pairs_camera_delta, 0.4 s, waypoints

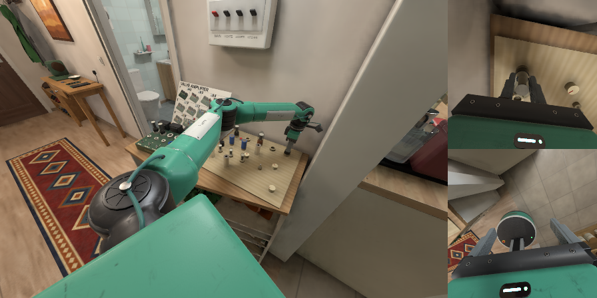R 506 193 257, 0 77 64, 62 50 -60, 110. L 348 -6 792, 1 76 65, -57 54 -63, 28. Base. Head 52 40. Camera 565, 0 -76 -64

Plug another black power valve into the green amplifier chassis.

R: position x=+0 y=+0 z=+0 rotation rx=-0.1 ry=+0.0 rz=+0.0 | L: position x=+0 y=-25 z=-21 rotation rx=+0.1 ry=+0.0 rz=-0.1 grip=-28 | base forward=+0 left=+0 turn_left=+0.0
